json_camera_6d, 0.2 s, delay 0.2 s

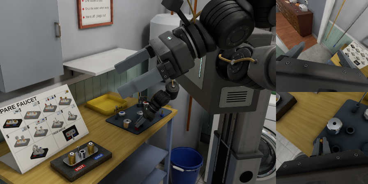R -4 187 1453, -66 73 16, -18 -37 91, 7. L -27 -27 469, -88 46 9, -12 -41 91, 110. Base. Camera 758, 2 -93 -37
{"right": {"position": [-0.004, 0.187, 1.453], "rotation": [-0.725, -0.575, -0.380, -0.185, -0.369, 0.911], "gripper": 0.007}, "left": {"position": [-0.027, -0.027, 0.469], "rotation": [-0.455, -0.788, -0.415, -0.123, -0.406, 0.905], "gripper": 0.110}, "base": [0.000, 0.000, 0.000]}

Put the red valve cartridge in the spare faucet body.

{"right": {"position": [-0.016, 0.166, 1.429], "rotation": [-0.722, -0.569, -0.395, -0.206, -0.368, 0.907], "gripper": 0.000}, "left": {"position": [-0.027, -0.027, 0.469], "rotation": [-0.455, -0.788, -0.415, -0.123, -0.406, 0.905], "gripper": 0.110}, "base": [0.000, 0.000, 0.000]}
